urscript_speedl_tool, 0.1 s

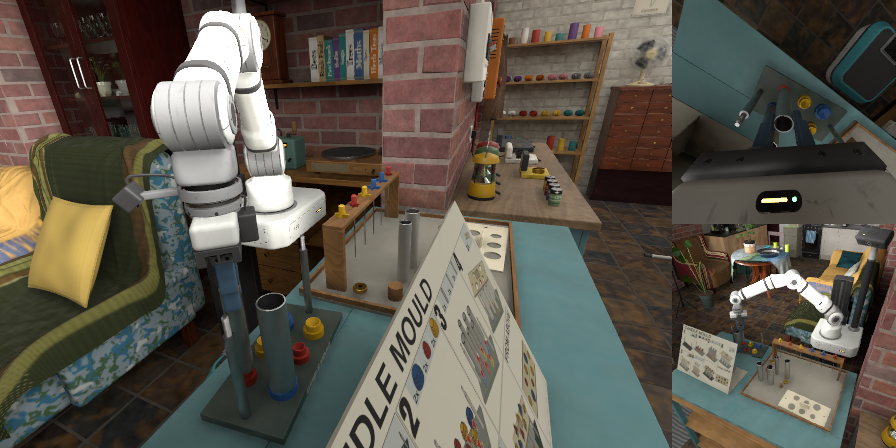R -148 248 366, 0 100 0, -27 0 96, 25. Base. Camera 416, -2 39 92, 100 5 0

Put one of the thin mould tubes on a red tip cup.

speedl(in_tool([-0.002, 0.000, 0.050, 0.00, 0.00, 0.00]), a=5)
rq_move(255)
set_base([0.000, 0.000, 0.00])
